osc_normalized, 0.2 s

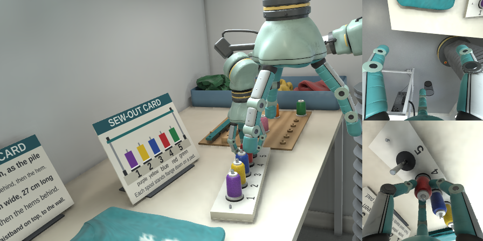R 479 -216 73, 0 0 -100, 4 100 0, 31, tips 0 -22 146, 20 12 146, -22 12 147. L 554 319 321, 0 0 -100, 0 -100 0, 142, tips 0 82 147, 71 -41 147, -71 -41 147. Camera 753 822 506, -9 -95 -29, -99 12 -11

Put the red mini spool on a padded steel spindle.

[0.000, 0.000, 0.046, 0.000, 0.000, 0.000, 0.58, 0.000, -0.039, 0.011, 0.056, 0.033, 0.023, -0.062, 0.025, 0.022, 0.000, 0.000, 0.000, 0.000, 0.000, 0.000, -1.00, 0.000, 0.000, 0.000, 0.000, 0.000, 0.000, 0.000, 0.000, 0.000]
